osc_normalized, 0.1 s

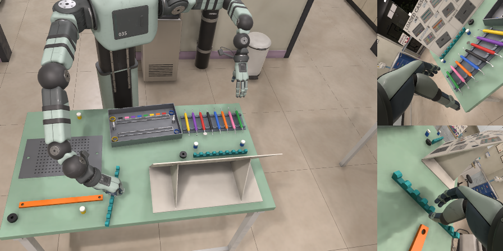R 608 -274 36, -1 1 -100, 49 87 0, 23, tips 13 21 105, 20 57 105, 5 57 105, -8 34 56. L 415 369 146, 2 1 -100, -94 33 -1, 81, tips 13 10 103, 18 -89 104, 3 -89 105, -11 -90 102. Base. Camera 1139 -371 1048, -52 38 -77, 47 87 11

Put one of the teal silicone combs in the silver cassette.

[-0.001, -0.001, -0.026, 0.000, 0.000, 0.000, 0.43, 0.000, 0.000, 0.000, 0.000, 0.000, 0.000, 0.000, 0.000, 0.000, 0.000, 0.000, 0.000, 0.000, 0.000, 0.000, 0.000, 0.000, 0.000, -1.00, 0.000, 0.000, 0.000, 0.000, 0.000, 0.000, 0.000, 0.000, 0.000, 0.000, 0.000, 0.000, 0.000, 0.000, 0.000]
